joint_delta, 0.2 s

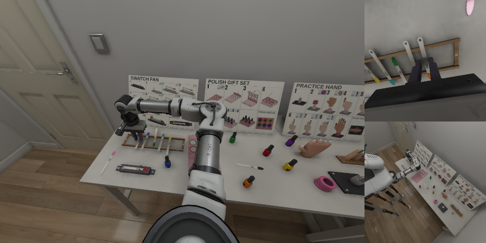R joints 12 97 -92 100 -83 87 -94, 644 316 31, 0 -1 -100, -4 100 -1, 19. Torso joints 527. Base. Camera 253 13 546, 73 11 -67, 15 -99 0

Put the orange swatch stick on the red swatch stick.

R500494492500492492500500 B500500500
